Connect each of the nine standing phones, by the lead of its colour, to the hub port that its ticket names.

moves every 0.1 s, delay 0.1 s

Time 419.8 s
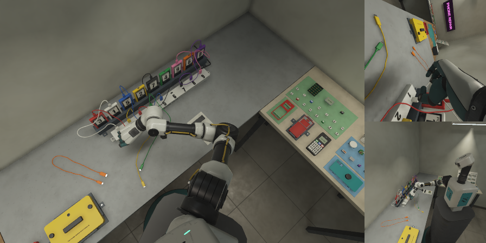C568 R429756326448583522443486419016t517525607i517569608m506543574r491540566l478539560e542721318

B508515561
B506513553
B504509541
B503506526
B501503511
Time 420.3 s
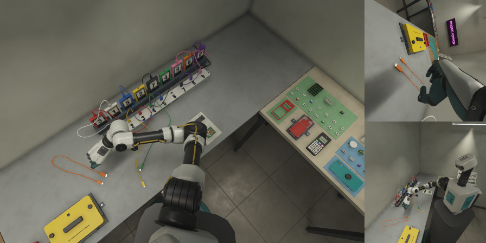C568 R400756303445583511461486409016t517525607i517569608m506543574r491540566l478539560e513721319

B502502512
B505504527
B509508544
B511511556
B512512563
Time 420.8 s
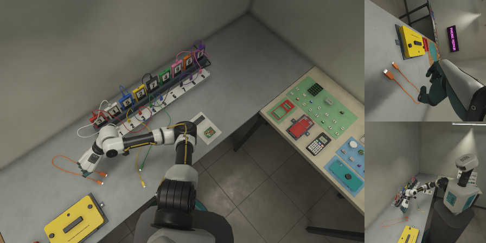C568 R390756292444583505470486405016t517525607i517569608m506543574r491540566l478539560e500721319

B512513565
B511512560
B510510553
B507507538
B504504522
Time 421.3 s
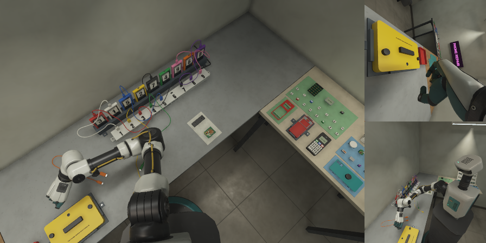C568 R366756260445583493493486401016t517525607i517569608m506543574r491540566l478539560e467721312

hold
hold
hold
hold
hold
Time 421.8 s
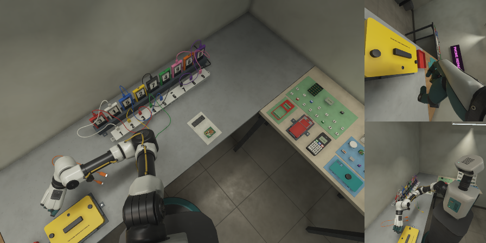C568 R363756255445583490497486401016t517525607i517569608m506543574r491540566l478539560e462721310

R500504505500502494500
R501509514500504486500
R503514525500507479500
R505517531500508474500
R508517534500508472500
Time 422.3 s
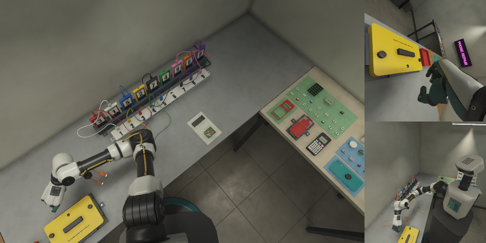C568 R364760260460591493489487401016t517525607i517569608m506543574r491540566l478539560e460720310

R510515533499508471500
R514513532497507471500
R519512531495506471500
R527514530494505472500
R532517529494504473500
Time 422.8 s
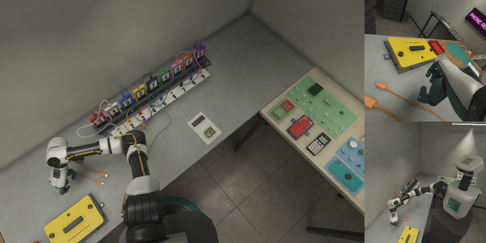C568 R372769278510599490471494405016t517525607i517569608m506543574r491540566l478539560e451719308

R535518526495502476500
R535517521497501480500
R529513515499500486500
R521509510500499491500
R511504505500499495500
